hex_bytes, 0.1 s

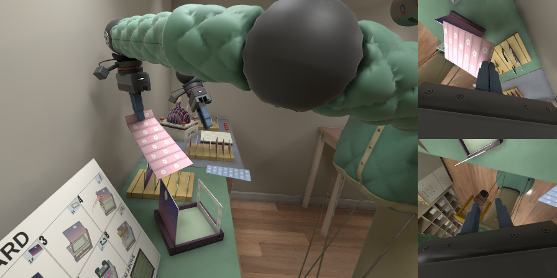R 15 233 806, 42 80 -43, -16 53 83, 30. L -184 180 666, 18 98 5, -64 8 76, 0. Camera 519, 3 33 94, 100 -8 0

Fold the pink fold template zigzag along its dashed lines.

8367BC7D98767DD943BA37BB77E8498357596CAFF0
